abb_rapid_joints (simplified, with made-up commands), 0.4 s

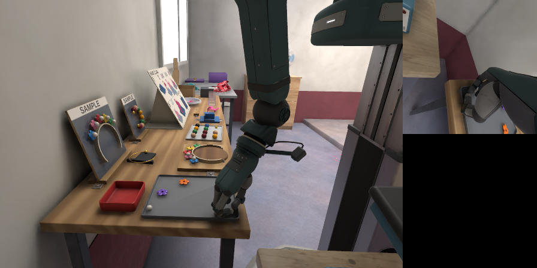R joints -42 80 116 -51 -10, 341 262 6, 6 -10 -99, 64 76 -4, 1, tips 18 35 106, 19 58 108, 6 44 74. Torso joints 864. Base. Camera 340 659 327, 15 -93 -34, -99 -17 1
MoveAbsJ [-41.6,79.9,116.2,-51.4,-10.4], v10, fine, tool0;
g_MoveTo 0.6;
Set_thumb [17.6,35.4,106.4];
Set_index [18.6,58.3,108.3];
Set_middle [5.9,43.8,73.9];
Set_torso [863.9];
Set_base [0.0,0.0,0.0];

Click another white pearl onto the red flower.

Set_thumb [17.4,34.1,105.6];
Set_index [18.4,55.5,106.7];
Set_middle [5.9,43.7,70.9];
Set_base [0.1,0.0,0.0];
